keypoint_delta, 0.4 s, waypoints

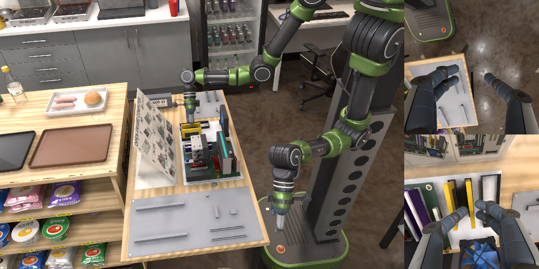R -98 981 1234, -4 100 6, -12 -7 99, 13, tips 0 -15 146, 12 14 146, -12 14 147. L 207 875 574, 0 100 0, -13 0 -99, 46, tips 0 32 145, 12 -31 146, -12 -31 147. Base. Camera 1068, -3 65 76, 100 4 0

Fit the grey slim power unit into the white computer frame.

R499466500500501505502501496t500500500i500500500m500499500 L500500500500500495501500503t500499500i500500500m500500500 B500499500
